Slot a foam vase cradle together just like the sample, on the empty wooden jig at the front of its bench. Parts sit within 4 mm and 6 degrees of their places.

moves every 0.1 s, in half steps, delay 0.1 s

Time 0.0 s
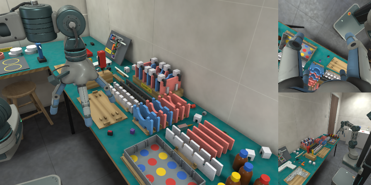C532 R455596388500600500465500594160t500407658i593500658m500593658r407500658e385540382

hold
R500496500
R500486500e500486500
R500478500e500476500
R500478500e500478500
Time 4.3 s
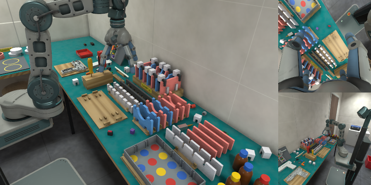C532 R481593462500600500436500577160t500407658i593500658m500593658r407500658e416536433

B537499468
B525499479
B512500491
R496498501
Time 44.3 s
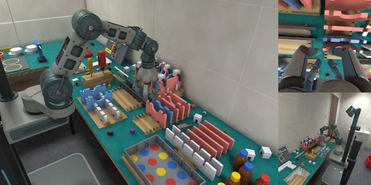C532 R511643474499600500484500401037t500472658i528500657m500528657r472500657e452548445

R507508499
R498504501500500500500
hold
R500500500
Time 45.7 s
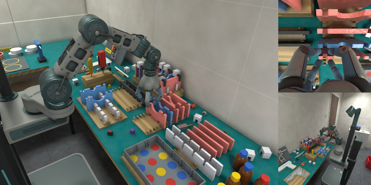C532 R513652474500600500480500402037t500472658i528500657m500528657r472500657e456552447

hold
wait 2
Rt500505500i495500500m500495500r504500500
hold
Rt500506500i495500500m500495500r504500500
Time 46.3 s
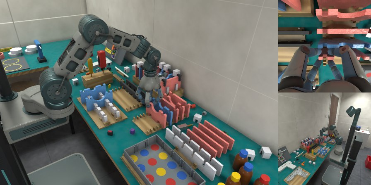C532 R513653474500600500480500402033t500475658i526500657m500526658r474500657e456552447

Rt500506500i495500500m500495500r504500500
Rt500506500i495500500m500495500r504500500
Rt500506500i495500500m500495500r504500500
Rt500501500i495500500m500499500r502500500
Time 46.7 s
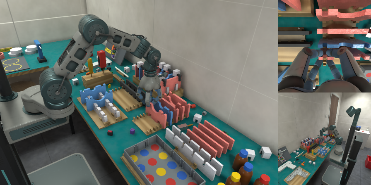C532 R513653474500600500480500402021t500481658i520500658m500521658r478500657e456552447

Rt500502499i498500499m500497499r502500499
Rt500505497i494500497m500492496r507500497
Rt500508496i492500495m500489494r510500495
R500484500t500507497m500490495r509500496
R500456500
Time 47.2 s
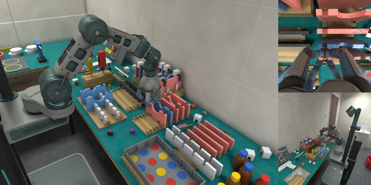C532 R513653474500600500480500402017t500483657i518500657m500519657r480500657e456552447

R486442501500492500500t500505498i494500497m500493497r507500497
R460448508500476500500t500504498
R436462514500464500500
R426472514500462500500
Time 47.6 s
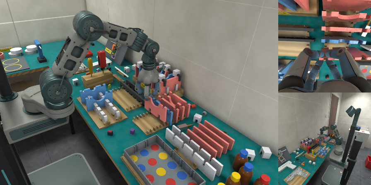C532 R508642475500600500491500400014t500485657i516500656m500518656r481500656e448546444

R425476516498462501500
R423478517498462501500
R423480517501460502500
R422480515501460502500
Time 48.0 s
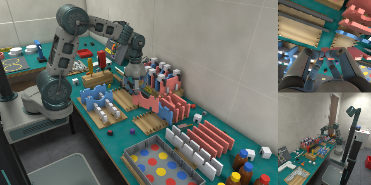C532 R494637478501600500516500401014t500485657i516500656m500518656r481500656e439542442

R422480515498462501500
R422478515498462501500
R423478517500462503500
R425478516500462503500
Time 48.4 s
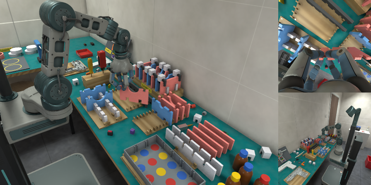C532 R475632482501600500547500412014t500485657i516500656m500518656r481500656e425537435

R423480517500460503500
R422480515500460500500
R422480515500462500500
R423478517500462503500
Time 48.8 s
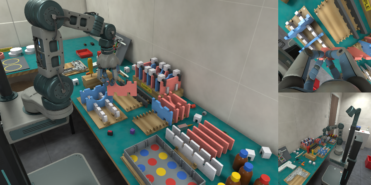C532 R460628485501600500568499427014t500485657i516500656m500518656r481500656e420536431

R425480516500462503500
R423482517500462503500
R422488515500462500500e492500484
R422496515500460500500
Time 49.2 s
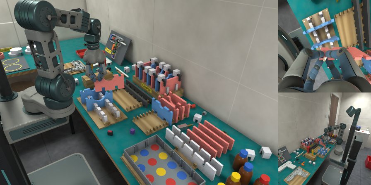C532 R444624488500600500586500449014t500485657i516500656m500518656r481500656e416536425

R429514515500462503500
R448542512500464503500
R468564508500474503500
R484570503501488502500
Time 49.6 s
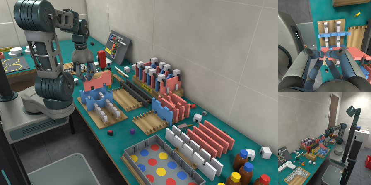C532 R429627491501600500597499475014t500485657i516500656m500518656r481500656e417536425

R496556501
R500528500
R503508500
R502502499500500500500
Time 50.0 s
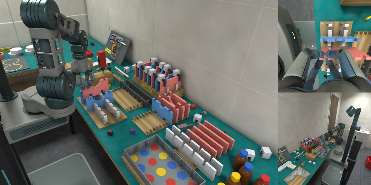C532 R427639491500600500598500480014t500485657i516500656m500518656r481500656e418536430

hold
hold
hold
hold
R500518500500502500500
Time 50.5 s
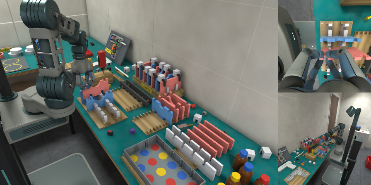C532 R427639491500600500598500480014t500485657i516500656m500518656r481500656e418536430

R497534500498506501500
R497540500
R500538500i495500498m499494497r507500496
R500532500
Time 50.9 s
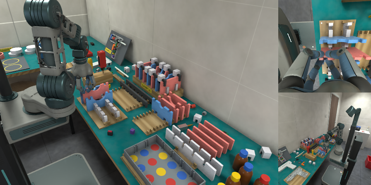C532 R427646491499600499597500478014t500485657i516500656m500518656r481500656e419536435

R500528500
R500526500
R500524500
R500514500
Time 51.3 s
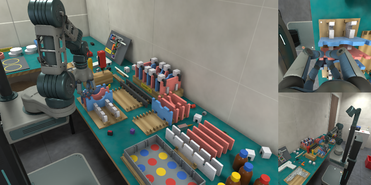C532 R427652491499600499597500478014t500485657i517500656m500518656r482500656e420537440

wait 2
Rt500503499i496500499m499496499r505500499
Rt500501500i499500500m500499500r502500500
Rt500499500i501500500m500501500r499500500
Rt500497500i503500500m500503500r497500500
Rt500495500i505500500m500505500r495500500
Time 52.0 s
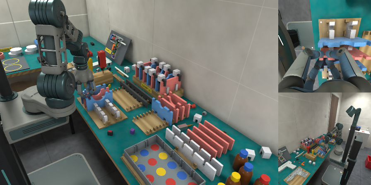C532 R427653491499600499597500478015t500484657i517500656m500518656r481500656e420537441

Rt500488500i510500500m500510500r489500500
Rt500487500i511500501m500511501r487500501
Rt500492501i507500501m500506501r493500501
R500496500t500498501i503500501m500501501r500500501
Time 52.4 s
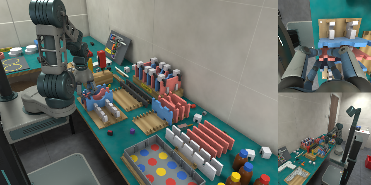C532 R427653491499600499597500478034t500474657i525500657m500527656r472500656e420537441

R500478500
R504460499500502500500m500499500
R523454497500514500500t500501500
R545460494500528500500
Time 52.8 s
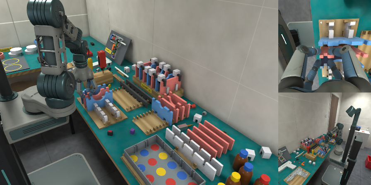C532 R427649491499600499597500477037t500471658i528500657m500528657r471500657e420536437

R563474492500534500500
R573488491500536500500
R579496492500536500500
R580498491499536498500
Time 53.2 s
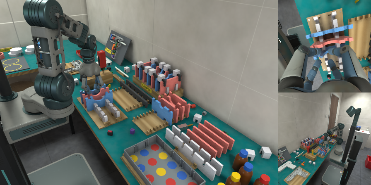C532 R439643490499600500590501456037t500472658i528500658m500528657r472500657e419536434

R579500489499536498500
R579500489499536498500
R580500491500536497500
R580500491500536497500
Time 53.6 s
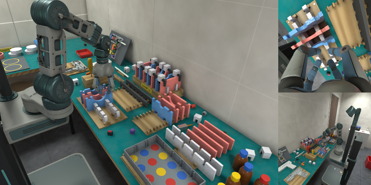C532 R456642487499600499575501433037t500472658i528500658m500528657r472500657e424537438

R579500489500536500500
R578500490500538500500
R579500492500536497500
R578500490500536497500
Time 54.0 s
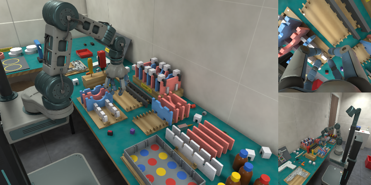C532 R474642485499600500553501415037t500472658i528500658m500528657r472500657e431539442

R579500489499536498500e541522512
R580500491499536498500
R579500489500536497500
R579500492502536499500
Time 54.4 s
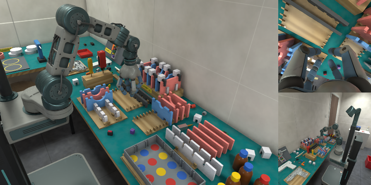C532 R491642483499600499529500404037t500472658i528500658m500528657r472500657e441543445

R579500489502536499500
R579500489499536498500
R579500492499536498500
R576502492499534498500
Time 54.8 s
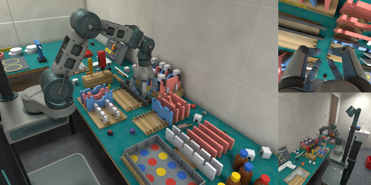C532 R508642481499600500502500400037t500472658i528500658m500528657r472500657e451548448

R560508492500528497500
R542514494500520497500
R520512499
R506508501
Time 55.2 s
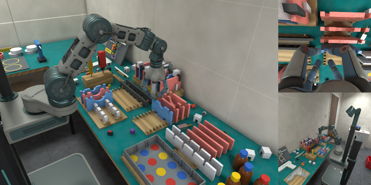C532 R521644479500600500481500402037t500472658i528500658m500528657r472500657e460553451

R500502500
R500500500500500500500
R500500500
hold
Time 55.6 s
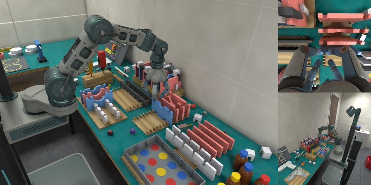C532 R522645479500600500480500402037t500472658i528500658m500528657r472500657e461553451

R499502498
R499516498
R497532500
R497536500
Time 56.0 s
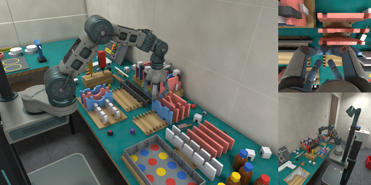C532 R522646479500600500480500402037t500472658i528500658m500528657r472500657e461554451

R500530500
R500518500
R500508500
R500502500
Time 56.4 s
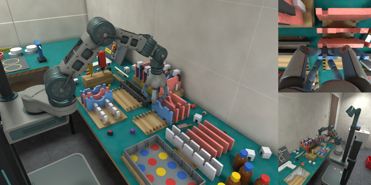C532 R521653479500600500480500402037t500472658i528500658m500528657r472500657e463556452

hold
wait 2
Rt500505500i495500500m500496500r504500500
hold
Rt500505500i495500500m500496500r504500500
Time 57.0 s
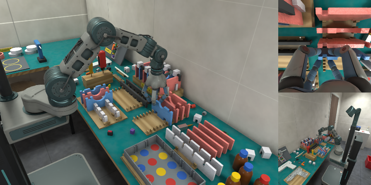C532 R521653479500600500480500402035t500473658i528500658m500527657r472500657e463556452

Rt500506500i495500500m500495500r504500500
Rt500505500i495500500r504500500
Rt500506500i495500500m500496500r504500500
Rt500501500i495500500m500495500r504500500
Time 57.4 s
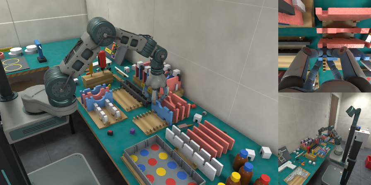C532 R521653479500600500480500402023t500480658i521500658m500522657r477500657e463556452

Ri494500500m500500499r499500500
Rt500504498i497500498m500497498r503500498
Rt500507497i493500496m500493497r507500497
Rt500508497i491500495m500490496r510500496
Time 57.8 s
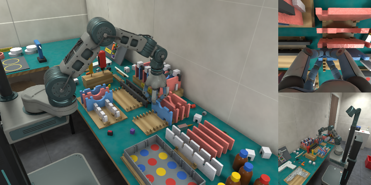C532 R521653479500600500480500402020t500482658i518500658m500521657r479500657e463556452

hold
R500486500t500505498
R500460500r507500497
R487446497500492500500i494500497
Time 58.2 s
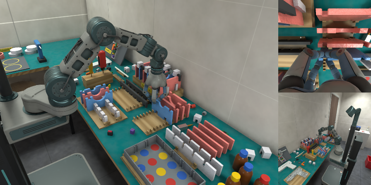C532 R521649479500600500480500402015t500485657i516500657m500518657r481500656e462554452

R466454494500480500500e465478480
R450470490500470500500
R440484487500464500500
R439490488500462500500
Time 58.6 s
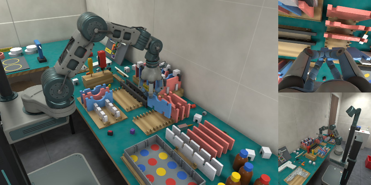C532 R514642477501600500496500400014t500485657i516500656m500518657r481500656e455550448

R437492490500462503500
R437492487500464503500
R437494487500464500500
R437494487500464500500
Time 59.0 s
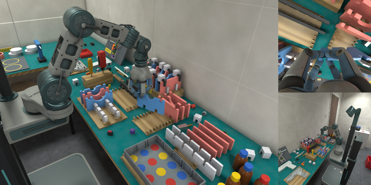C532 R500641475500600500524500403014t500485657i516500656m500518657r481500656e445545443

R436492488500464503500
R437492487500464503500
R437494487498462501500
R437494487500462500500
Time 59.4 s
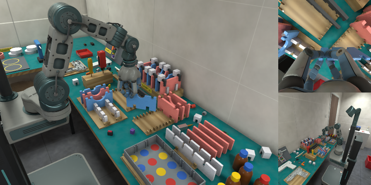C532 R487639472500600500549500413014t500485657i516500656m500518657r481500656e435540438

R436492488501464502500
R436492488500464503500
R437494487498464501500i495501498r507501497
R437494487498464501500
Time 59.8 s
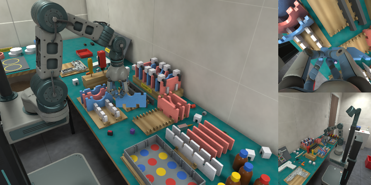C532 R473638469500600500571500430014t500485657i516500656m500518657r481500656e424537431

R437492487501464502500
R437492487501464502500
R437494487498462501500
R437496487498462501500
